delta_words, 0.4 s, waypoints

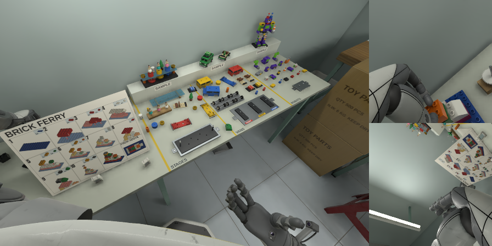R 167 367 74, -26 -95 18, -75 31 58, 104, tips 9 -10 133, 25 112 135, 7 113 135, -11 113 131. L -671 621 439, 0 100 1, 38 1 -92, 6, tips 17 -34 123, 18 -65 124, 7 -48 72, -11 -45 65. Base. Camera 701, 0 80 61, 100 0 0

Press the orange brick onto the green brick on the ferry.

R right 1 near 1t500500500i500500500m500500500r500500500 L right 1 down 12 close 6t500497499i501504498m500500500r500500499 B500500500
